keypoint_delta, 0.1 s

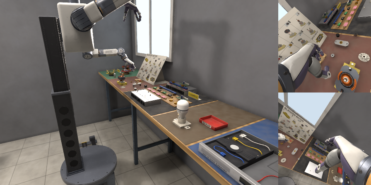R -54 -135 1350, 0 100 0, 91 0 40, 96, tips 15 -12 123, 21 106 124, 4 106 125, -13 107 122, -28 104 102. L -103 318 1627, -6 99 -16, -98 -2 22, 27, tips 17 -17 108, 17 -73 108, 7 -43 74, -10 -40 66, -21 -39 59. Camera 1237, -1 31 95, 100 3 0

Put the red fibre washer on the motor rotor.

R500500500 L532517506513501495506500512t500496499i500505498m500500499r500500499l500500499
